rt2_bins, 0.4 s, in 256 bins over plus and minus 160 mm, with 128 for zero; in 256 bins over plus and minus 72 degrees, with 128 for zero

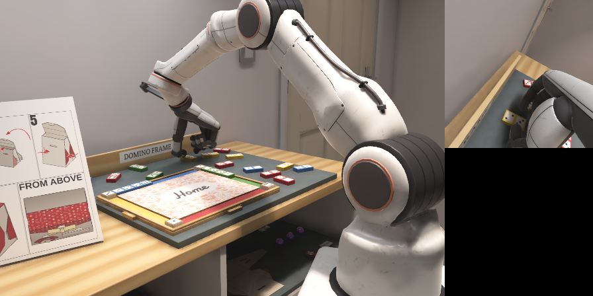R 654 -489 29, 18 -6 -98, -34 -94 0, 17, tips 24 39 155, 24 94 156, 9 62 105, -14 57 94, -30 55 84. Base. Camera 50 648 372, 39 -89 -24, -92 -40 -2

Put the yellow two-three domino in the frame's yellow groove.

0 129 127 121 128 128 128 237 128 133 128 128 124 127 128 128 128 128 128 128 128 128 128 128 128 128
